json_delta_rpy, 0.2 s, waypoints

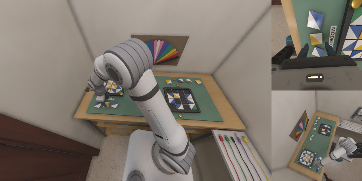R 324 450 66, 1 -1 -100, 99 17 0, 58. Base. Camera -2 163 672, 61 10 -78, 16 -99 0

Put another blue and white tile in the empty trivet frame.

{"arm": {"position": {"x": -1.4, "y": 8.9, "z": -5.2}, "rotation": {"roll": 0.3, "pitch": 0.1, "yaw": 0.0}}, "base": {"forward": 0.6, "left": 0.0, "turn_left": 0.0}}
